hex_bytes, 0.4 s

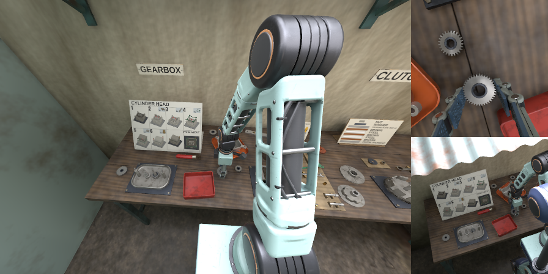R 90 661 380, 0 100 0, -7 0 -100, 55. Base. Camera 685, 0 73 69, 100 0 0

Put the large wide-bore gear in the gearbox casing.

6EC826548800800800AB4800800800
